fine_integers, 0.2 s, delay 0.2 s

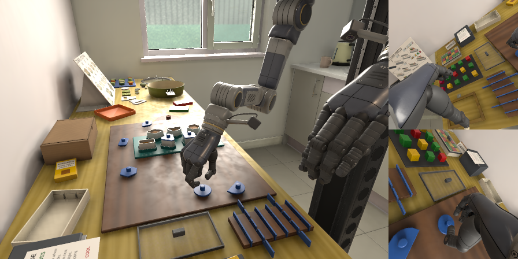R 529 22 899, 0 0 -100, 92 40 0, 13, tips 18 27 106, 17 67 108, 7 44 74, -10 40 66, -21 39 60. L 432 287 1098, 0 0 -100, -100 0 0, 96, tips 15 12 123, 21 -106 124, 4 -106 125, -13 -107 122, -28 -104 102. Base. Camera 745 477 1278, -36 -84 -41, -92 40 -1
52857,2231,89913,17144,26275,-1,1345,1789,2688,10614,1726,6670,10764,663,4397,7441,-968,3978,6638,-2101,3932,5955,43163,28659,109845,22196,-22191,-1,9600,1504,1199,12308,2111,-10566,12423,400,-10620,12530,-1255,-10690,12154,-2815,-10437,10222,0,0,0

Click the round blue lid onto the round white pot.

52652,2266,88424,17144,26275,-6,662,1789,3188,10614,1826,6170,10764,663,4402,7457,-971,3985,6640,-2079,3948,5935,43172,28652,109843,22193,-22189,-4,9600,1504,1199,12308,2110,-10567,12423,400,-10620,12530,-1255,-10690,12154,-2815,-10437,10222,0,3,2
